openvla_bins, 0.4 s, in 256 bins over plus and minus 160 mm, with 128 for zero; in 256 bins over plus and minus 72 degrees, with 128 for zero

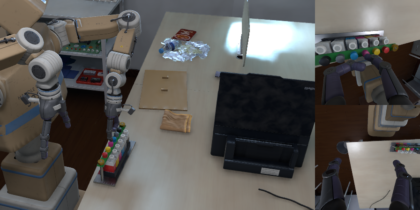R -294 97 1138, -2 84 55, 25 -53 81, 126, tips 0 -74 146, 0 74 147. L -184 131 1554, -10 97 24, -22 21 -95, 0, tips 0 0 146, 0 -12 109. Base. Camera 1094, 2 -84 -55

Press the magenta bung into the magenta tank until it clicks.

128 128 128 128 128 128 255 128 128 128 128 128 128 127 137 135 128 128 128 0 128 128 128 128 128 128 128 128 128
